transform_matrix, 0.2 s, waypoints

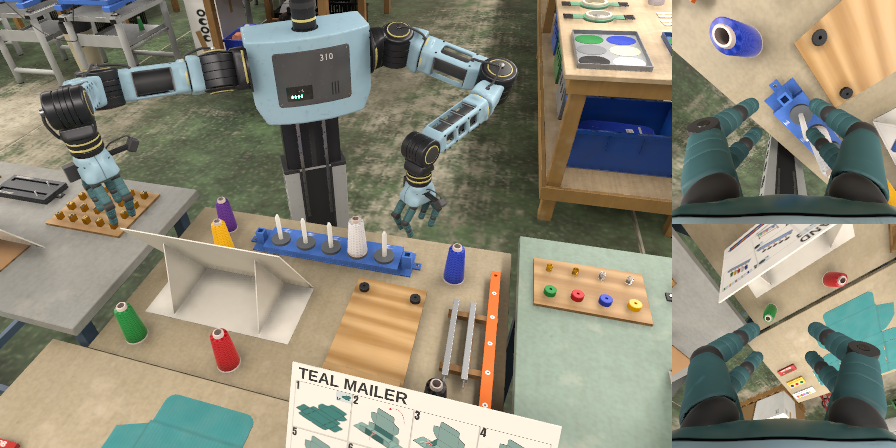R 435 -480 410, 0 0 -100, 86 51 0, 49, tips 19 -33 131, 19 33 131, -19 33 131, -19 -33 131. L 405 184 178, 0 -1 -100, 34 -94 0, 51, tips 19 33 131, 19 -34 131, -19 -33 131, -19 34 131. Base. Camera 1283 -170 968, -76 13 -64, 22 97 -7
right matrix: -0.510 0.860 0.001 0.435 0.860 0.510 0.001 -0.480 0.000 0.002 -1.000 0.410; gripper: 0.049; thumb: 0.019 -0.033 0.131; index: 0.019 0.033 0.131; middle: -0.019 0.033 0.131; ring: -0.019 -0.033 0.131
left matrix: 0.942 0.336 -0.004 0.405 0.336 -0.942 -0.006 0.184 -0.006 0.005 -1.000 0.178; gripper: 0.051; thumb: 0.019 0.033 0.131; index: 0.019 -0.034 0.131; middle: -0.019 -0.033 0.131; ring: -0.019 0.034 0.131
base: 0.000 0.000 0.000

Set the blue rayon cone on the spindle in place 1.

right matrix: -0.516 0.856 -0.004 0.435 0.856 0.516 0.001 -0.480 0.003 -0.003 -1.000 0.410
left matrix: 0.874 0.487 -0.004 0.438 0.487 -0.874 -0.006 0.238 -0.006 0.003 -1.000 0.168; gripper: 0.052; thumb: 0.019 0.034 0.131; middle: -0.019 -0.034 0.131; ring: -0.019 0.035 0.131
base: 0.000 0.000 0.001
